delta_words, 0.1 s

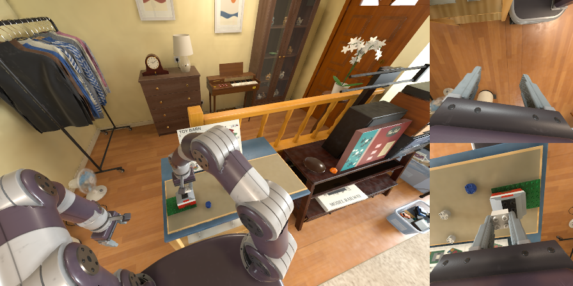R -138 650 364, 0 100 1, -95 1 -31, 30. L -424 721 184, 0 100 -1, 3 -1 -100, 76. Base. Camera 821, 0 69 73, 100 0 0

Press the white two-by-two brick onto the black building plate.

R left 19 down 13 away 1 tipaway 0 close 30 L right 0 tipaway 0 B500500500
